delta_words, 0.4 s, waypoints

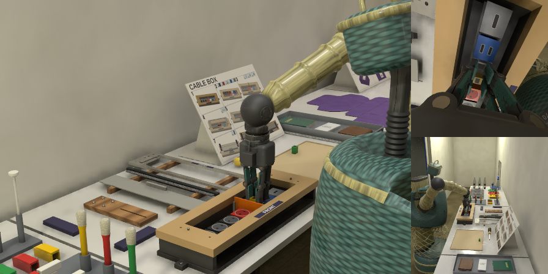R 125 628 1470, 1 100 0, 80 -1 -60, 18. Base. Camera 698, -1 30 95, 100 2 0

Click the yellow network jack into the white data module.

R down 13 tipaway 0 close 18 B500500500
